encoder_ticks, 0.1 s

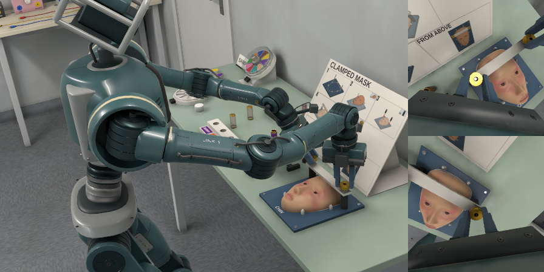R joints 71 11 -69 47 -116 88 -24, 610 -123 94, 2 0 -100, 84 -54 2, 27. L joints 58 24 -69 85 -130 65 22, 574 43 90, 41 -29 -86, -58 -82 0, 26. Torso joints 435. Base. Camera 64 -1430 1024, 11 87 -47, 98 -18 -11
2854,2170,1263,2579,728,3051,1770,27,2705,2322,1265,3017,566,2785,2293,26,435,0,0,2048

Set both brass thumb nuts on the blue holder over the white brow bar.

2857,2158,1262,2551,729,3050,1756,0,2705,2320,1264,3009,566,2785,2290,0,435,0,0,2048
